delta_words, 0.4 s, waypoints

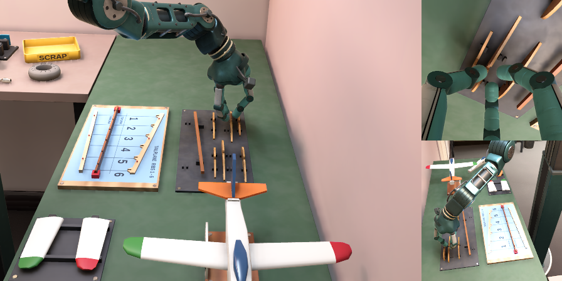R 65 556 1140, 6 99 9, -100 6 1, 16, tips 0 -16 153, 14 8 152, -14 8 153. Base. Camera 598, 2 49 87, 100 -4 0

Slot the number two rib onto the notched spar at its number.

R left 1 down 19 tipaway 0 close 1i500499499m500499500 B500500500
